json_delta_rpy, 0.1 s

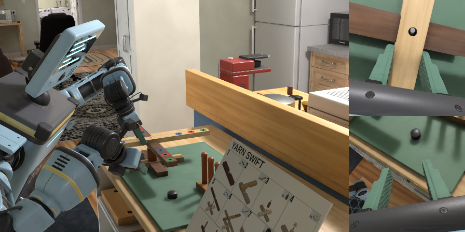R 460 -201 176, 26 72 -65, 94 -35 0, 44. L 421 213 119, 37 16 -92, 40 -91 0, 36. Base. Camera 664 -1414 682, -7 96 -28, 100 6 -3

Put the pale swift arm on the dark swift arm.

{"left": {"position": {"x": 0.1, "y": 0.2, "z": -1.8}, "grip": 0.00}}
